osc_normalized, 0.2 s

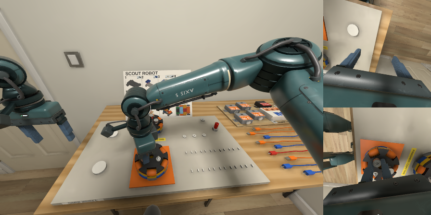R 343 36 92, 0 0 -100, 94 34 0, 22. L 385 323 158, 0 0 -100, -1 100 0, 90. Base. Head -4 32. Camera 118 -7 426, 84 -6 -53, -7 -100 0

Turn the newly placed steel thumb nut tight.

[-0.003, 0.004, 0.000, 0.001, 0.000, -0.692, 0.77, 0.000, 0.000, 0.000, 0.000, 0.000, 0.000, -0.64, 0.000, 0.000, 0.000, 0.000, 0.000]
